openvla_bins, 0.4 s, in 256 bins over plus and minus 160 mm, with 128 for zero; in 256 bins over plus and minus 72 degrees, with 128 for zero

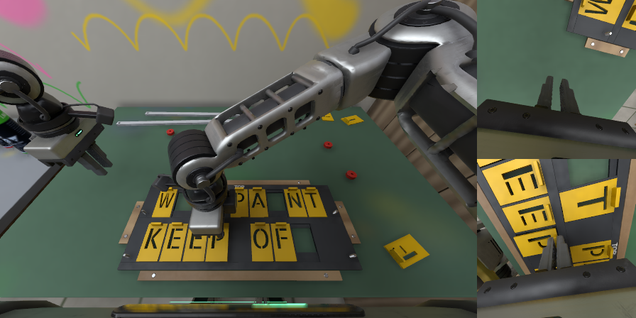R -45 142 358, 5 68 73, 0 -73 68, 4. L -328 19 384, 0 65 76, 0 76 -65, 14. Base. Head 0 50. Camera 395, 0 -65 -76

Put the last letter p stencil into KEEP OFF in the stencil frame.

127 129 132 129 127 129 0 128 128 128 128 128 128 33 128 128 128 128 128
